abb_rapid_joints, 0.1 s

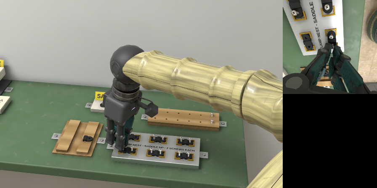R joints 105 25 73 96 -74 -69 -14, 759 48 846, 2 17 -98, -99 15 1, 7. Torso joints 496. Camera -6 -358 1533, 77 34 -54, 41 -91 0
MoveAbsJ [105.3,25.5,73.0,96.3,-74.3,-69.0,-14.4], vmax, fine, tool0;
g_MoveTo 7.3;
Set_torso [495.8];

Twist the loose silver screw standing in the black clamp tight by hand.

MoveAbsJ [107.8,24.7,69.9,97.3,-76.7,-66.7,11.3], vmax, fine, tool0;
g_MoveTo 7.2;
